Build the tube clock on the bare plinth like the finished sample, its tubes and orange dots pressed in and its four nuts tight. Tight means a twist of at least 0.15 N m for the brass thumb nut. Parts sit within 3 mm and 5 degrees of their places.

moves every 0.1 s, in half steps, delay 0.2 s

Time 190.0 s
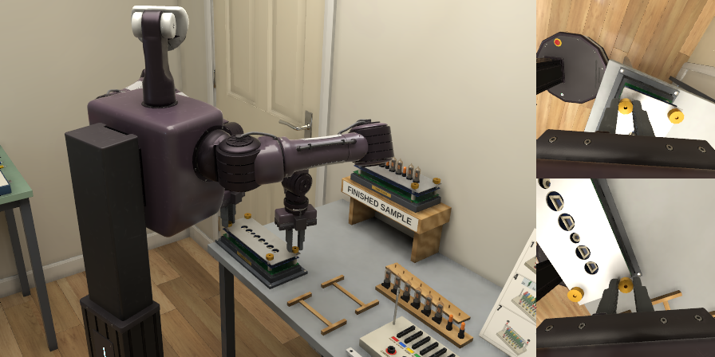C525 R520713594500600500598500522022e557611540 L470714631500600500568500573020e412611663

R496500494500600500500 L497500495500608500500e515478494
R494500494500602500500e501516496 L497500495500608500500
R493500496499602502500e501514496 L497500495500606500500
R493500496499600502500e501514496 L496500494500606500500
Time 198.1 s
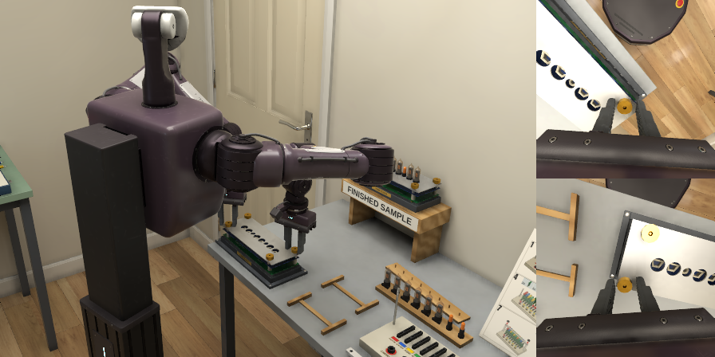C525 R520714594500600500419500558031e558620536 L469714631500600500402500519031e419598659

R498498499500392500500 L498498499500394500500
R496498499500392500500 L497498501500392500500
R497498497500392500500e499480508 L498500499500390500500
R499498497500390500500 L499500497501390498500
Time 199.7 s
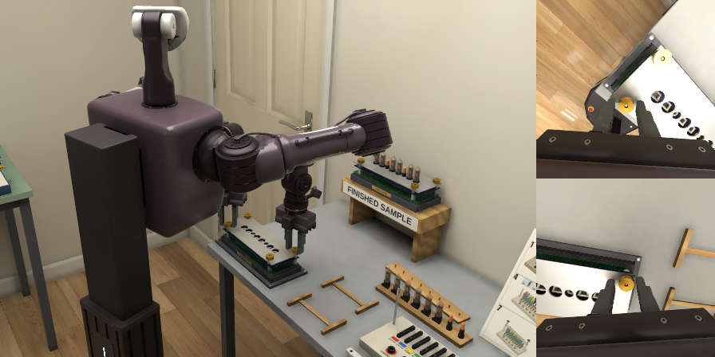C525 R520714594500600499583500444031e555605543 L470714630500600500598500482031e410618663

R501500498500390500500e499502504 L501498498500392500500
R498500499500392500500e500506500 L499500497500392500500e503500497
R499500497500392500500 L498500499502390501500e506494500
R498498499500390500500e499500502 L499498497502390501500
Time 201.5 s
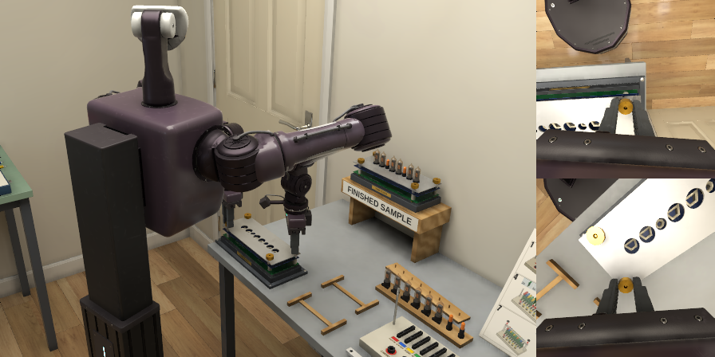C525 R520714594500600500504500600022e555603544 L470714631500600500464500593020e409620663

R499500497500610500500 L499500497500608500500e511478499
R499500496500610500500 L499500496500610500500
R497500495500608500500 L499500496500608500500
R497500495500610500500e503518492 L497500495500610500500e511482498
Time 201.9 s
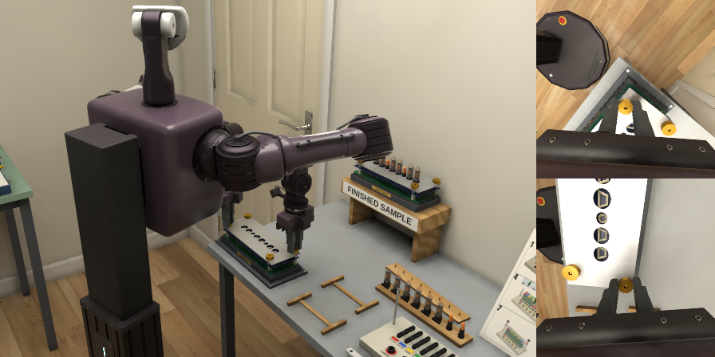C525 R520714594500600500577500564022e556608541 L470714631500600500545500590020e411615663

R497500495500610500500 L497500495500610500500
R496498494500610500500 L497500495500610500500e516476495
R496498494500610500500 L497500495500610500500
R496498494500608500500 L497500495500610500500
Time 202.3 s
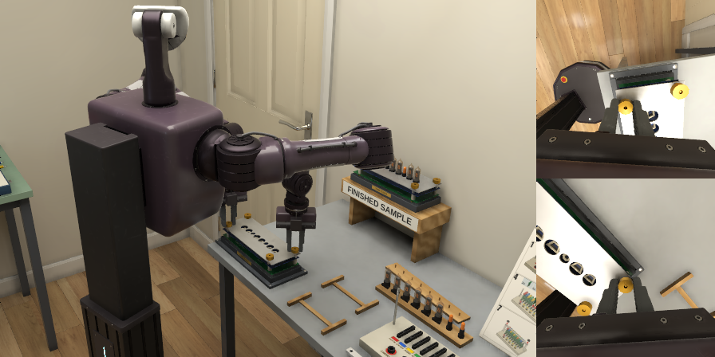C525 R520714594500600500599500486022e557612539 L470714631500600500596500527020e413610663

R493498496500608500500e501516498 L496500494500608500500e517478493
R493498496499610502500e497514501 L496500494499610502500
R493498496499610502500e499520497 L496500494499610502500
R492498497499608502500e501512498 L495500496500608500500e505498497
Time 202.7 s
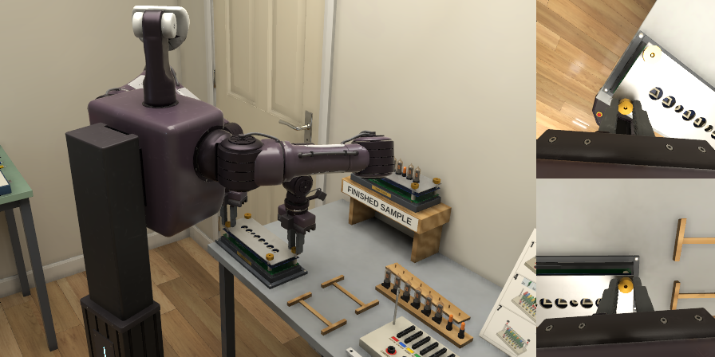C525 R521714594501600500556500417022e558617537 L470714631500600500585500447020e416605662

R492498497500608500500e501498503 L495500496500610500500
R492498497500610500500e499498504 L495500496499610502500e504504499
R492498499500610500500e499506504 L495500496499608502500
R492498499502608501500e501494504 L495500496500608500500e499506502
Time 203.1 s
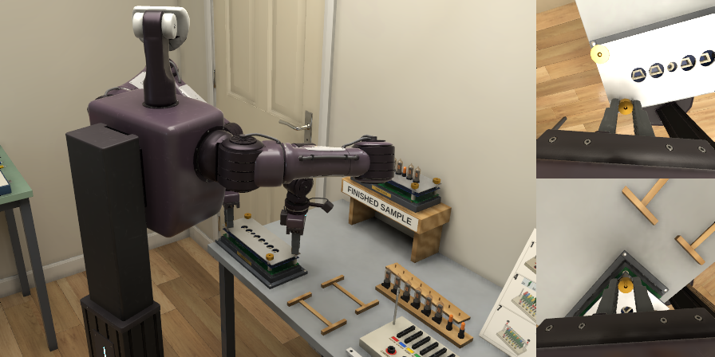C525 R521714594500600500475500403022e558618537 L470714631500600500517500401020e417601661

R494498500502608501500e499498502 L494500498500610500500e497510501
R494498500500608500500 L494500498499610502500
R494498500500610500500e499500504 L494500498499610502500e502504501
R495498503502610501510e497494508 L494500498500608500511
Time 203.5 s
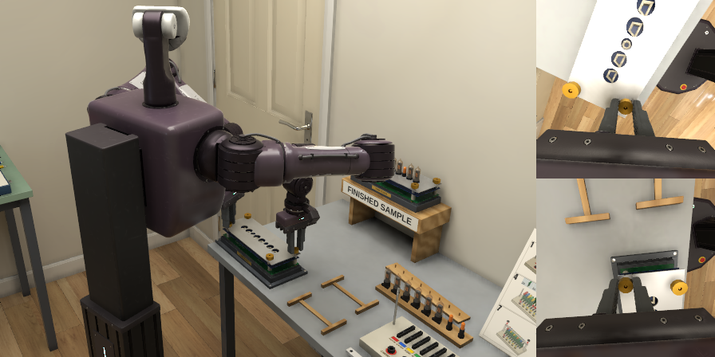C525 R521714593500600500412500453022e558618537 L470714630500600500439500421020e417602661

R495498503502610501500 L494500498500608500500
R496498501502602501500 L496500499499602502500
R497498501500562500500 L496500499499564502500
R498498499500512500500e498498506 L497498501500512500500
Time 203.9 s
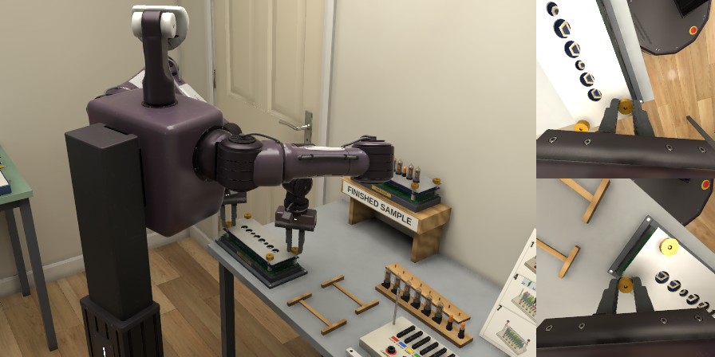C525 R520714593500600500406500534022e558619536 L470714630501600500400501492020e418600660

R497498501500456500500 L498498499500456500500
R498498499500412500500 L498500499500414500500
R498500499500396500500e499484508 L498500499502396501500
R498500499500394500500 L498498499502392501500
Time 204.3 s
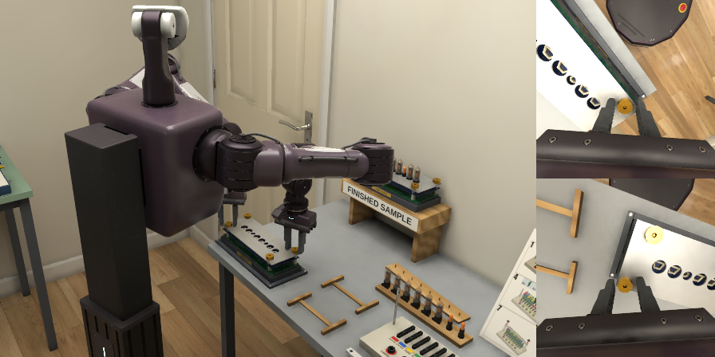C525 R520714594500600500411500546032e558620536 L470714630500600500400500505031e418599660

R499498497500392500500 L499498497500392500500
R499498497500392500500e499478510 L498500499501392498500
R498498499500394500500 L500498500501392498500
R498498499500392500500 L499498497500392500500e495518503
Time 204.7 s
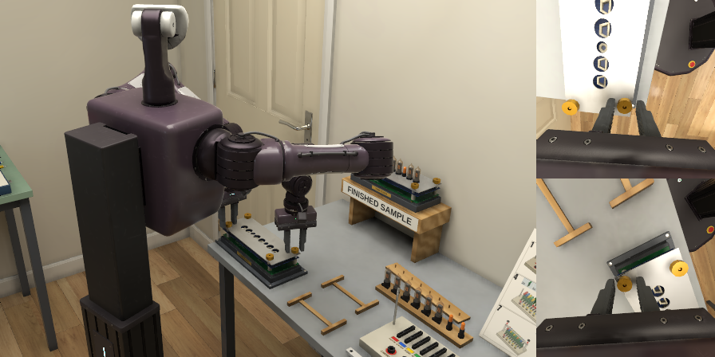C525 R520714594500600500406500467032e557617538 L470714630499600500428500431031e416605662

R499498497500392500500 L498498499500394500500
R499500497500392500500 L499500497500394500500
R499500497500392500500 L499500497500392500500
R498498499500394500500e497478509 L500498500500392500500
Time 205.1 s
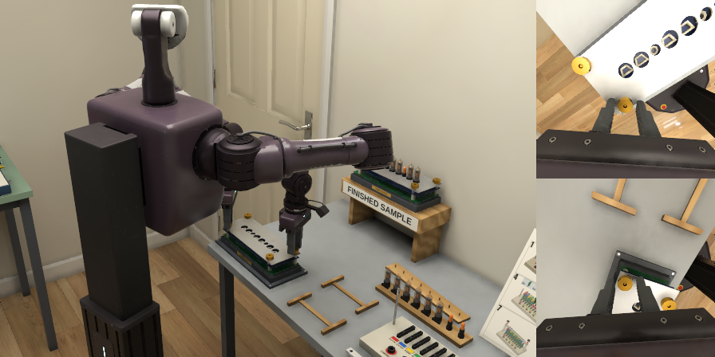C525 R520714594500600500460500408032e557612539 L470714631500600500501500400031e413610663

R498498499500394500500 L498498499502392501500e496520501
R498498499500392500500 L497500497502394501500
R498498499500392500500 L499500497501392498500
R499500497500392500500e494478513 L498500499500392500500e493516502
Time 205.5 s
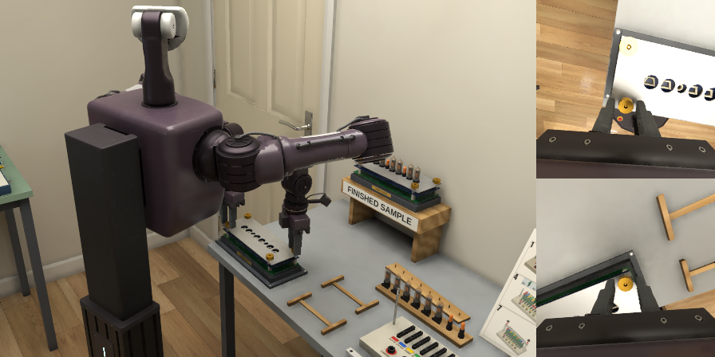C525 R520714594500600499539499408032e556607542 L469714631500600500574500433031e411615663

R499498497500392500500e496488505 L501498498500394500500e504498499
R499498497500394500500 L501498498500392500500e506492500
R500498500499394502500e499498504 L499498497500392500500
R500498500500392500500e503508499 L498498499500394500500e500502500
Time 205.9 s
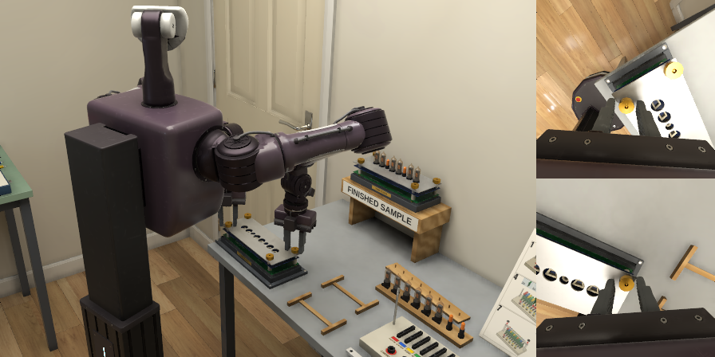C525 R520714594501600500594499467032e555603544 L470714631500600500600500508031e410618663

R499500497500394500500 L498500499500394500500e504496499
R499500497500394500500e500502500 L499500497500392500500
R498498499502392501500 L499498497500392500500e503504499
R498498499500392500500e502504501 L498498499500392500500e504498499
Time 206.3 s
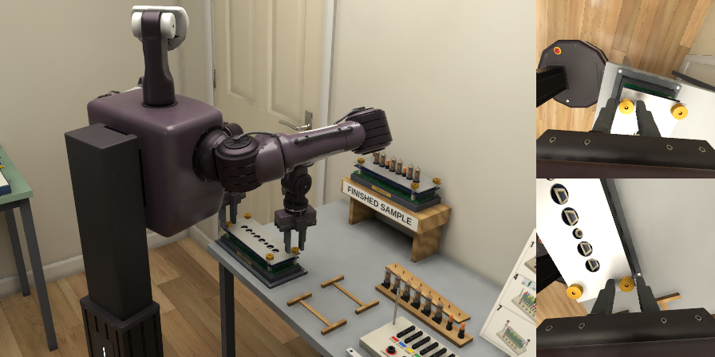C525 R520714594500600500589500546032e555603544 L470714631500600500562500579031e410617663

R498498499500392500500e503510499 L498498499500392500500
R499500497500392500479 L499500497500392500480
R501500498500392500500 L499500497500392500500
R498498499500400500500 L498498499500400500500e498512499
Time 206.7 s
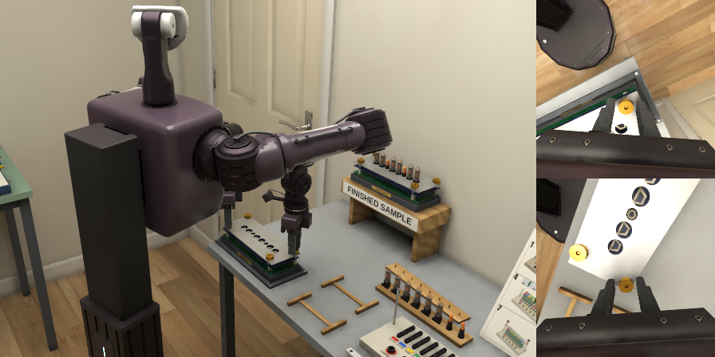C525 R520714594500600500527500596032e555604543 L470714631500600500484500599031e409618663

R498498499500440500500 L498500499500440500500
R498500499
hold
hold
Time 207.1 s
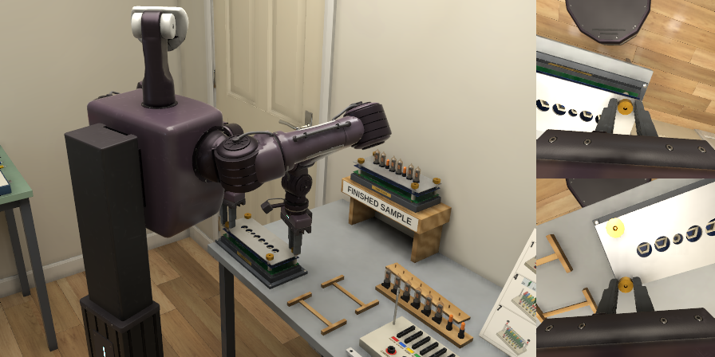C525 R520714594500600500461500592022e554601544 L470714630500600500426500567022e409621663

hold
hold
R498500499500546500500 L498500499500544500500
R498500499500592500500 L498500499500590500500
R498500499500608500500e506520494 L500500500500604500500
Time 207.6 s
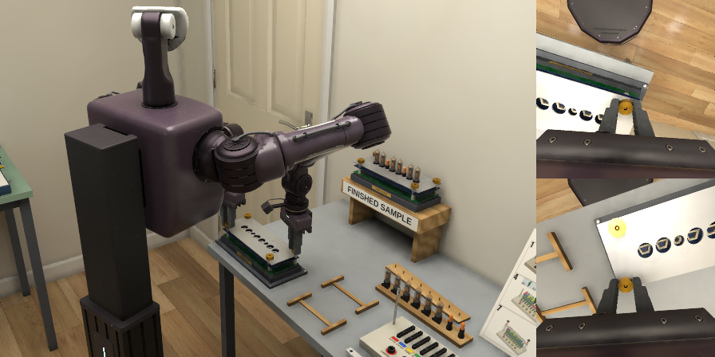C525 R520714594500600500464500593022e554600544 L470714630500600500429500570020e409621663

R499500497500608500500 L501500498500604500500
R499500497500608500500 L501500498500604500500
R499500497500608500500 L499500497500606500500e511482499
R497500497500608500500 L499500496500606500500
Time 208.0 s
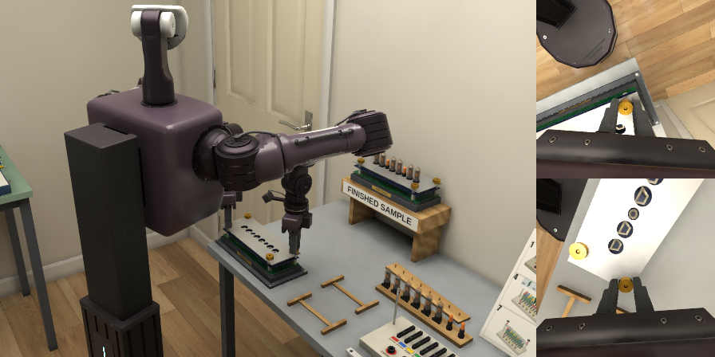C525 R520714594500600500543500590022e556605543 L469714631500600500499500600020e410618663

R497500497500608500500e504518493 L499500496500604500500e513478500
R497500497500608500500 L499498496500604500500
R497500497500608500500 L499498496500606500500
R495500496500608500500 L498498493500606500500e511480498
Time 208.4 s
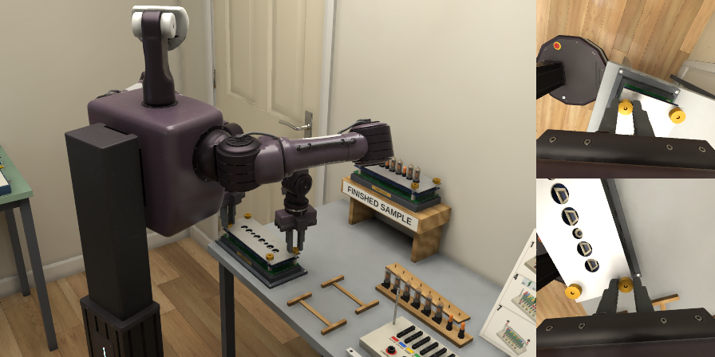C525 R520714594500600500596500529022e557610540 L470714631500600500571500570020e411614663

R495500496500608500500 L498498493500606500500
R495500496500608500500e501516496 L498498493498606499500
R495500496500608500500 L496498492498606499500
R495500496500608500500 L496498494500604500500e517474493
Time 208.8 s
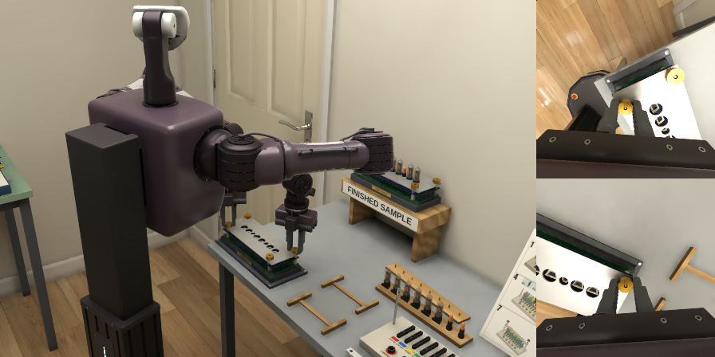C525 R520714594500600500586500449022e557615538 L470715631500600501600500497020e414609662

R495500496500610500500 L496498494499606502500
R493500496500608500500e498518499 L496498494499606502500
R492500497500608500500e499500504 L494498494499606502500e510490495
R492498497500608500500e501492504 L493498496499606502500e505498497
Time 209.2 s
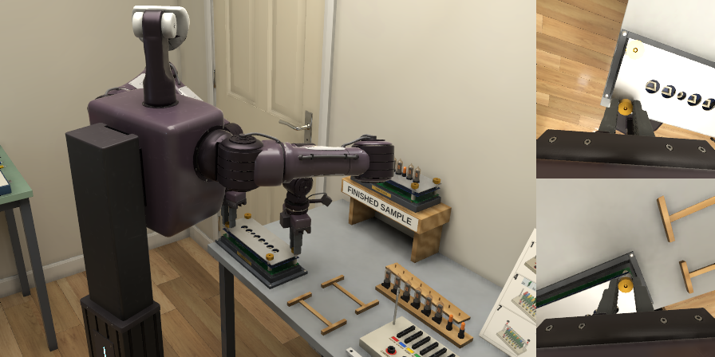C525 R521714594500600500520500402022e558618537 L470715631500600500567500426020e416604661

R494498498502608501500e500504500 L493498496499604502500e504498499
R494498498502608501500e499500502 L493498496499604502500e502502501
R494498500500608500500e498498506 L492498497499606502500e505498497
R494498500500608500500 L492498497499606502500e503502499
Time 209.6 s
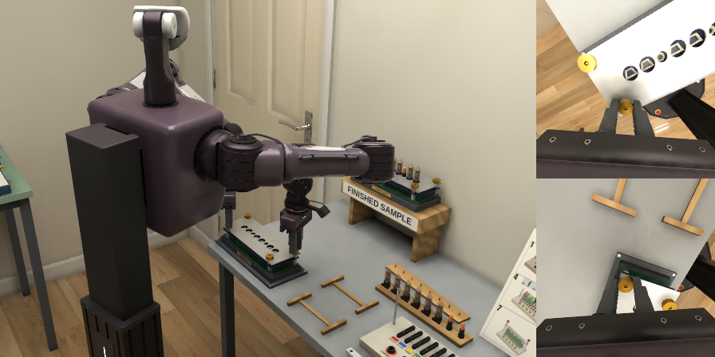C525 R521714594500600500441500419022e558619536 L470715631501600500494500400020e417602661

R494498500502608501500e500506500 L492498497499606502500e502502501
R494498500502608501500e499492504 L494498498499606502500e499508502
R496498501500602500500 L494498498500598500500
R496498499500564500500 L494498498500562500500
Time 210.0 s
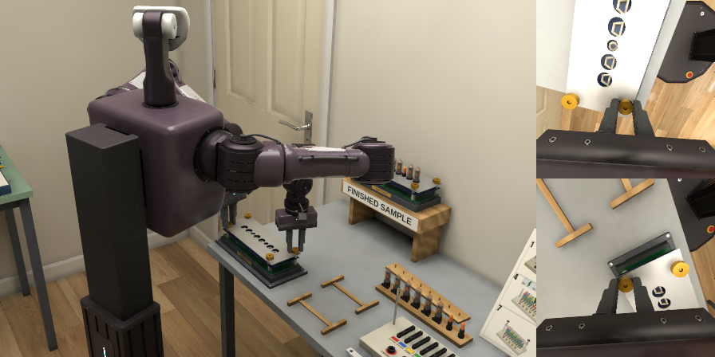C525 R520714594500600500401500488022e558619536 L470715630500600500424500435020e417602661

L496498499500524500500
R495498496499504502500
hold
hold
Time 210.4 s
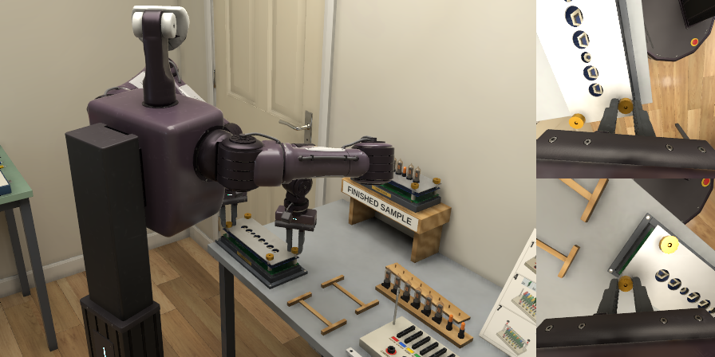C525 R520714594500600500403500526020e558619536 L470715631500600500406500466022e417602661

R494498498500500500511
hold
hold
L497498497
hold
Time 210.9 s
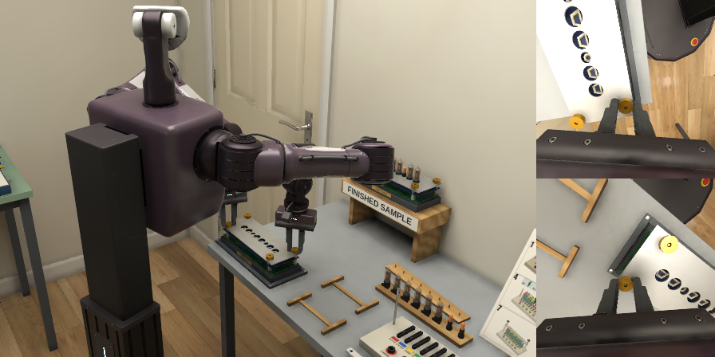C525 R520714594500600500404500526029e558619536 L470715631500600500406500467022e417602661

hold
R499500497500490500500
R499500497500452500500e501488504
R499498497500414500500
R498498499500396500500
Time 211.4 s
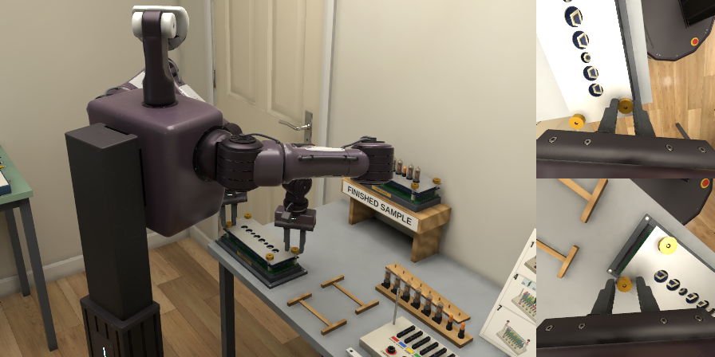C525 R520714594500600500403500523031e558619536 L470715631500600500406500467022e417602661

R498498499500392500500e499480510
R500498500500392500500
R499498497500392500480
R499498497500394500500e499484510
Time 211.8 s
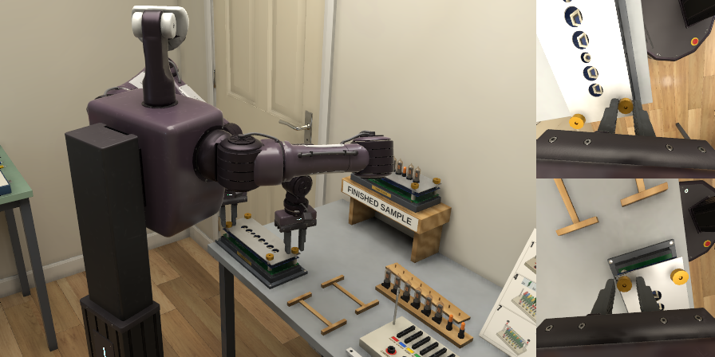C525 R520714594500600500412500452031e557615538 L470715631500600500406500467022e417602661

R498498499500400500500
R498498499500440500500
hold
hold
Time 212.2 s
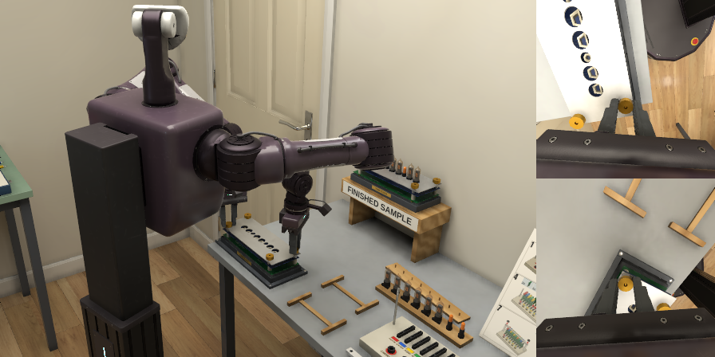C525 R520714594500600499473499404021e557612540 L470715631500600500406500467022e417601661

hold
R499498497501542498500e500504500 Le503502499
R499498497501586498500
R499498497500604500500
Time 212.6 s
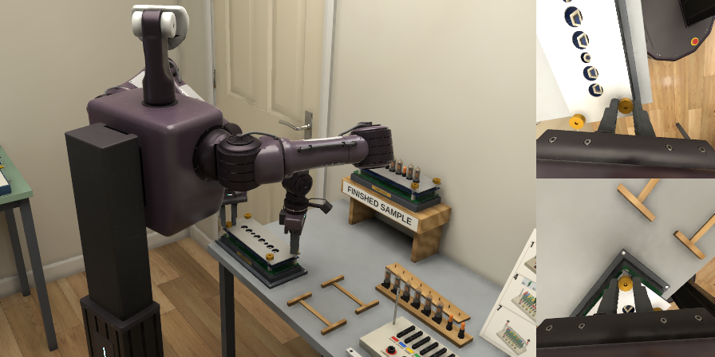C525 R520714594500600499481499402020e557611540 L470715631500600500406500467022e417601661

R497498497500598500500e502518494
R497500497500562500500
R497500497500522500500
hold
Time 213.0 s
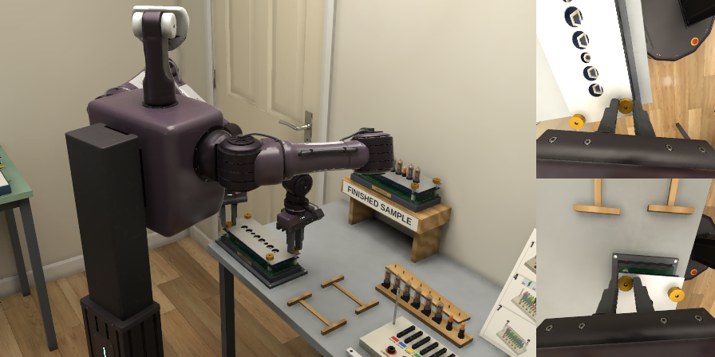C525 R520714594500600500423500436022e557615538 L470715631500600500406500467022e417601661

hold
R497500497500502500514 L497498497500502500514
hold
hold
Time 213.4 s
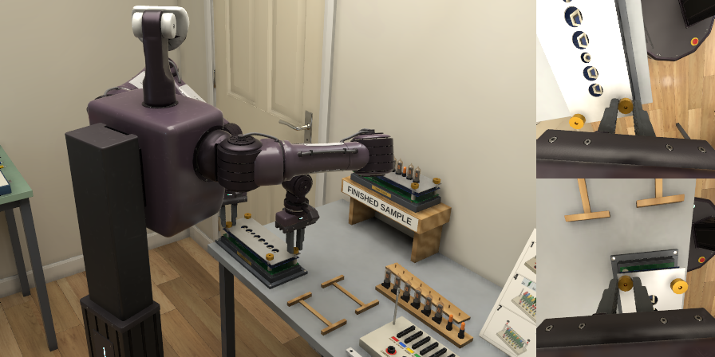C525 R520714594500600500417500444022e557615538 L470715631500600500406500467022e417601661

hold
hold
hold
hold
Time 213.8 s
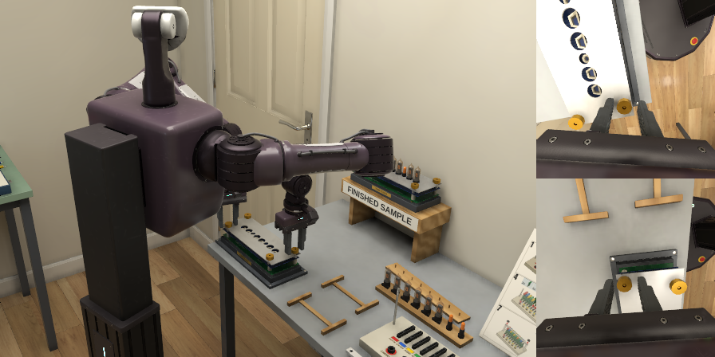C525 R520714594500600500417500444036e557615538 L469714630500600500405500468036e417601661

hold
hold
R506478494 L495478503500496500500
R518460485 L488458511500492500500
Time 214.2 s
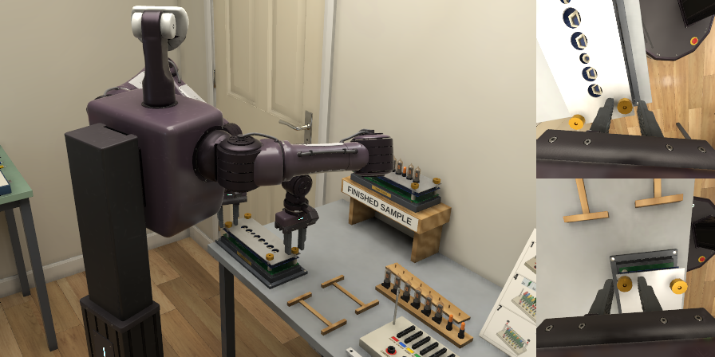C525 R520714594500600500417500444036e557615538 L470714630500600500405500468036e417601661

R545462467500498500500 L468456532500486500500
R570478450 L448464554499480502500
R582490443 L439472568500478500500
R584496444e501488420 L437480569500478500500e403514505
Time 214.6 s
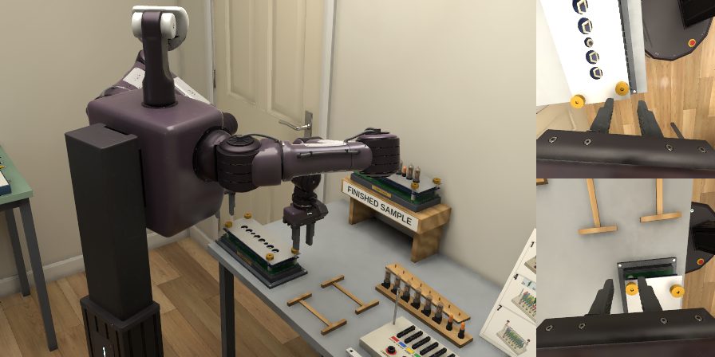C525 R528708589500600500417500444036e559612531 L465707636500600500408500460036e411598661

R585498442e497488427 L436482571500480500500e405520500
R584498444 L435484573500480500500
R585500442 L436484571499480502500
R585500442 L436484571501480503500
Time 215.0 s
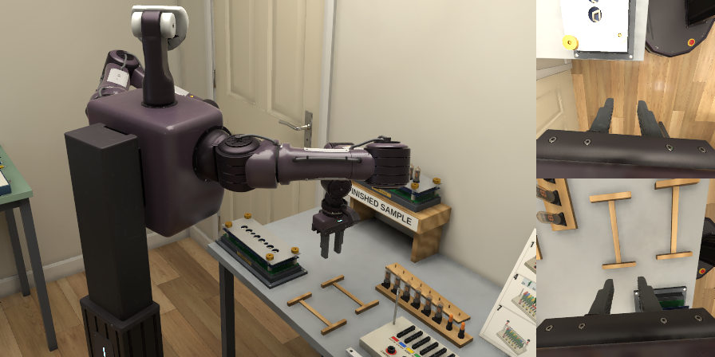C525 R547707577500600500417500444036e560610512 L451702652500600500416500446036e388598662

R585498442 L438484572502478501500
R584498444 L437484569500478500500
R584498444 L436482571500480500500
R582498443 L438484570502480501500
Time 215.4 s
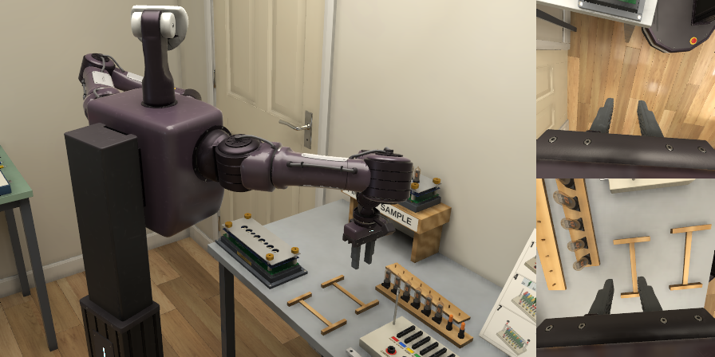C525 R566707564499600500417500444036e557611497 L437699668500600500426500433036e372600658

R585498442 L445486562502482501500
R585500442e501494492 L454488550499486502500e486496491
R585500442 L474492527
R586498445 L491496508502498501500
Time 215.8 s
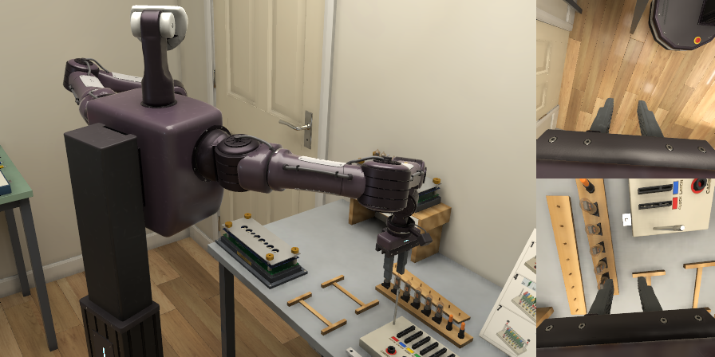C525 R585707552499600500417500444036e555612490 L424696682500600499436500423036e361603654

R582504443
R577508446
R553520463
R525532481498498499500
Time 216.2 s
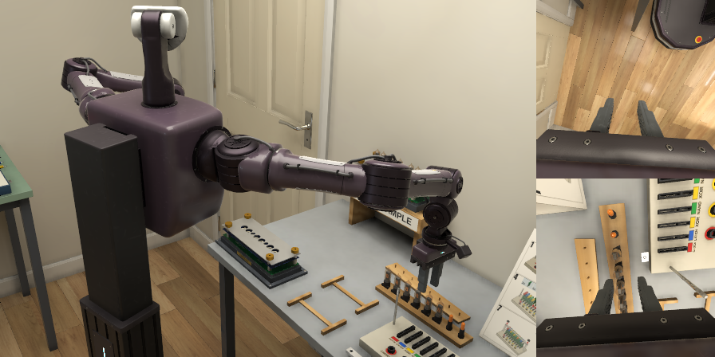C525 R604708540499600500417500444036e555611491 L422695685500600500438500422036e360602653

R506522494
R499506497501500498500
hold
hold
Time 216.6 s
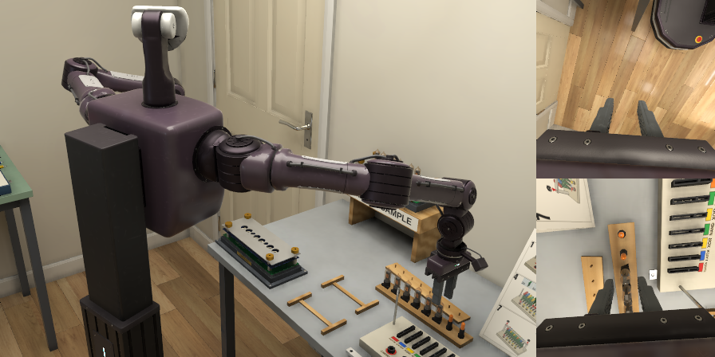C525 R610713536499600500418499443036e557613495 L422695685500600500438500422036e360602653

hold
hold
R499498502
hold
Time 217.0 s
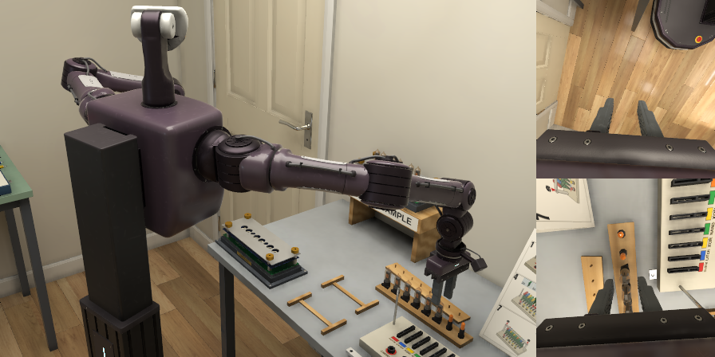C525 R610713536500600500418500443036e556613494 L422695684500600500438500422036e360602653

hold
hold
R496510501
R497526501
R497536501
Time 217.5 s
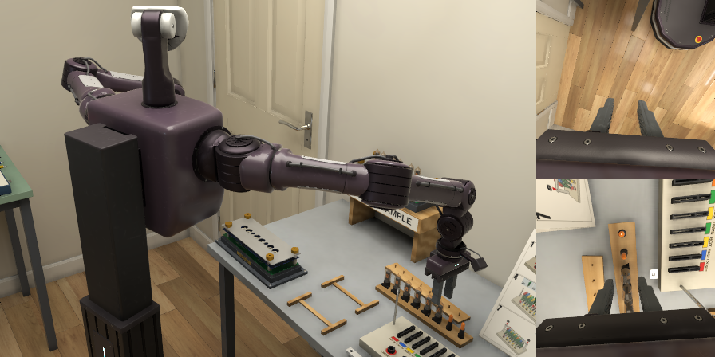C525 R610713536500600500418500443036e557613494 L422695684500600500438500422036e360602653

R498538499
R498534499
R498526499
R498514499
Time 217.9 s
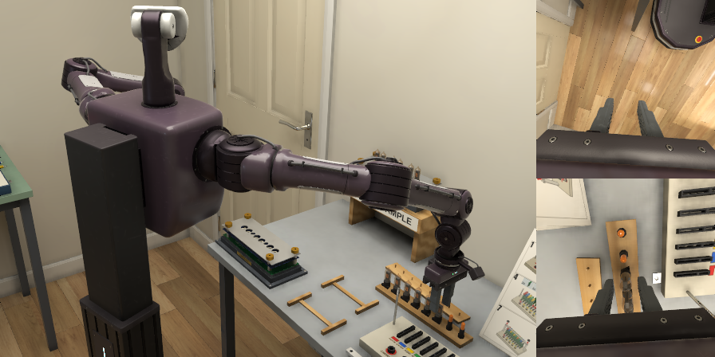C525 R610720536500600500418500443036e557615497 L422695685500600500438500422036e360602653

R498504499
hold
hold
R498498499500500500472
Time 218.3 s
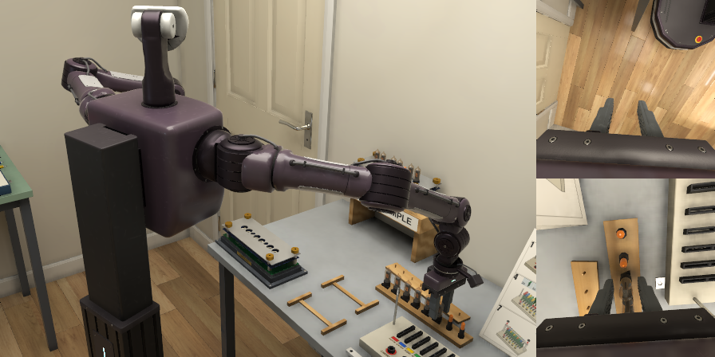C525 R610724537500600500418500443036e558617499 L422695684500600500438500422036e360602653

hold
hold
hold
hold
hold
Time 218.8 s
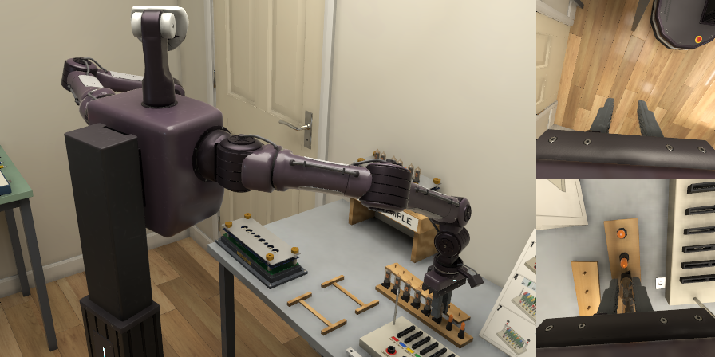C525 R610724537500600500418500443017e558617499 L422695684500600500438500422036e360602653

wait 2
R496484499
R496468499
R499452497e496478492
R496438499
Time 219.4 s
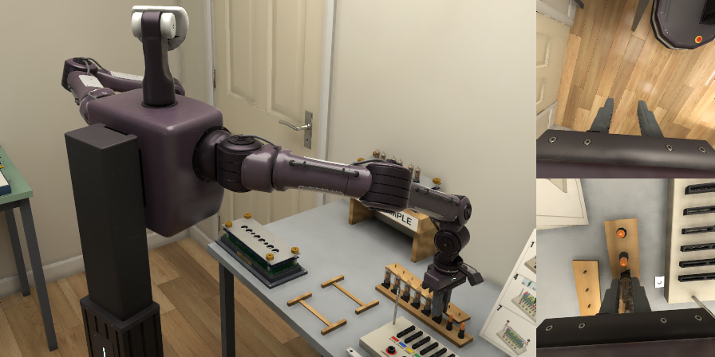C525 R610722537500600500418500443017e558616498 L422695685500600500438500422036e360602653

R486422510
R470416520
R447436537
R427464554
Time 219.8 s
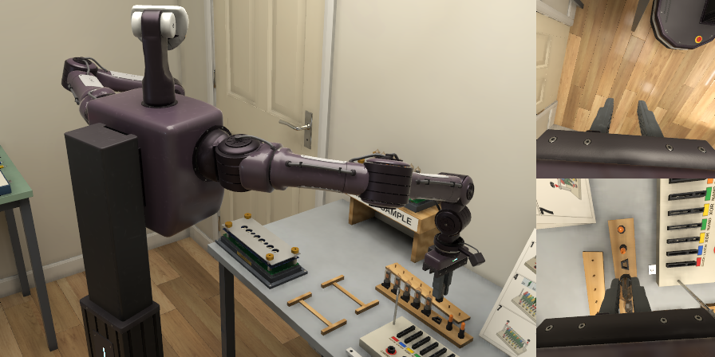C525 R608708538500600500418500443017e556612493 L422695684499600500438500422036e360602653

R415486564
R414496566
R413500564e508492522
R413498564
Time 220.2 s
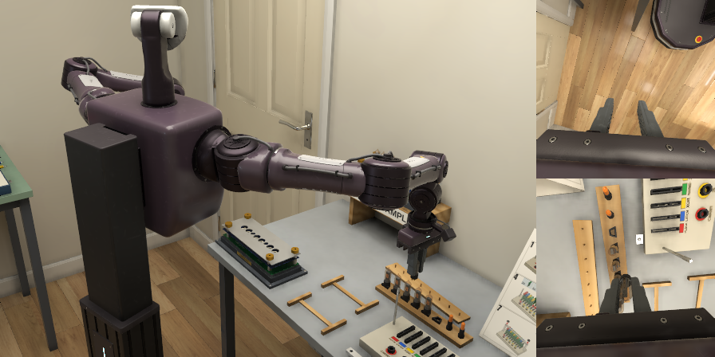C525 R592701550500600500418500443017e555610490 L422695684500600500438500422036e360602653

R415498564
R413500564
R415498564
R415498564e514492559
